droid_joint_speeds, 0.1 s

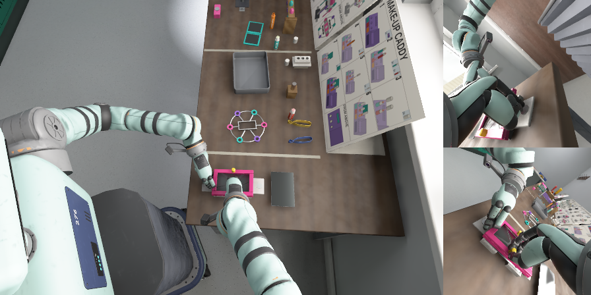R joints 105 39 -113 111 -145 28 -123, 432 20 52, 0 0 -100, 44 90 0, 0, tips 13 33 103, 22 48 106, 4 44 104. L joints 18 36 -25 111 105 -70 -39, 377 79 12, 3 -42 -91, -7 90 -42, 0, tips 18 -37 67, 14 -41 105, 5 -37 62. Torso joints 201. Base. Camera 362 -134 850, 11 35 -93, 92 -39 -4

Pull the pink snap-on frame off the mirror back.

[0.01, 0.00, 0.00, 0.00, 0.02, -0.01, 0.00, 1.00, 0.000, 0.000, 0.000, -0.004, -0.011, -0.009, 0.000, 0.000, 0.000, 0.00, 0.00, 0.00, 0.00, 0.00, 0.00, 0.00, 1.00, 0.000, 0.000, 0.000, 0.000, -0.012, 0.001, 0.000, 0.000, 0.000, 0.000, 0.000, 0.000, 0.00]
